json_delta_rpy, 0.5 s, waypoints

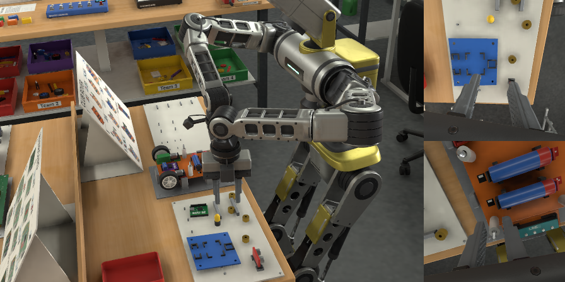R 363 40 61, 0 0 -100, -19 -98 0, 23. L 437 317 151, 0 0 -100, -96 28 0, 38. Base. Camera 769 1293 948, -25 -81 -53, -95 32 -5

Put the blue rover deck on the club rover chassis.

{"right": {"position": {"x": 3.0, "y": -22.2, "z": 50.0}, "rotation": {"roll": 0.2, "pitch": -0.1, "yaw": 0.4}}, "left": {"position": {"x": 1.3, "y": 3.8, "z": -6.0}, "rotation": {"roll": -0.6, "pitch": -0.8, "yaw": 39.6}}, "base": {"forward": -0.6, "left": 0.0, "turn_left": 0.0}}
